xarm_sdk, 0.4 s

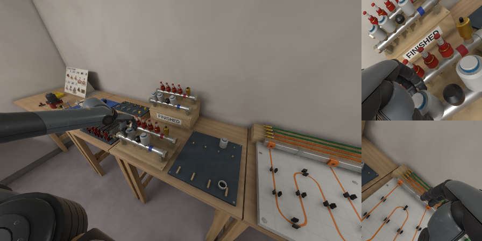R 402 -365 404, -1 0 -100, 100 0 -1, 96, tips 17 -13 122, 29 106 123, 6 107 125, -18 107 121. L 498 485 137, 0 0 -100, -100 7 0, 41, tips 14 -18 124, 26 -75 124, 6 -76 125, -14 -43 57. Base. Head 22 36. Camera 132 33 574, 75 30 -58, 37 -93 0
right.set_servo_cartesian([401.5, -364.5, 403.7, -179.6, 0.1, 90.0])
right.set_gripper_position(850)
right.move_thumb(16.9, -12.7, 121.9)
right.move_index(29.1, 106.0, 123.5)
right.move_middle(5.6, 107.0, 124.6)
right.move_ring(-18.0, 106.8, 121.1)
left.set_servo_cartesian([498.5, 484.6, 137.1, 179.8, 0.2, -94.1])
left.set_gripper_position(362)
left.move_thumb(14.1, -18.1, 123.5)
left.move_index(26.1, -75.4, 124.5)
left.move_middle(5.6, -75.7, 124.5)
left.move_ring(-13.6, -43.0, 56.9)
base.move(0.0, 0.0, 0.0)
head.move(22.0, 35.6)

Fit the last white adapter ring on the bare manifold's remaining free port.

right.set_servo_cartesian([401.2, -364.4, 403.7, -179.6, 0.1, 90.0])
left.set_servo_cartesian([498.7, 484.0, 141.0, 179.7, 0.2, -94.1])
left.set_gripper_position(429)
left.move_thumb(16.6, -15.0, 123.5)
left.move_index(26.7, -79.3, 124.5)
left.move_middle(5.6, -78.5, 124.5)
left.move_ring(-13.4, -40.2, 65.9)
